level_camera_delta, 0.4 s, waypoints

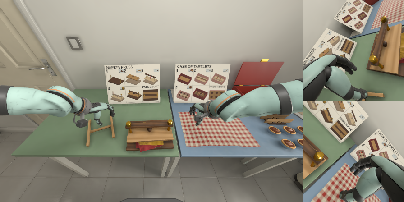R 202 374 297, 0 100 0, -3 0 100, 48, tips 12 9 104, 21 69 105, 5 70 105. L -209 373 293, 0 100 0, -52 0 -85, 48, tips 12 -9 105, 20 -70 105, 6 -70 105. Base. Head 0 34. Camera 572, 0 67 74, 100 0 0

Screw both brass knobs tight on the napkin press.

R546487483500446499501t500500500i500500500m500500500 L462487486500497500499t500500500i500500500m500500501 B500500500 E500499
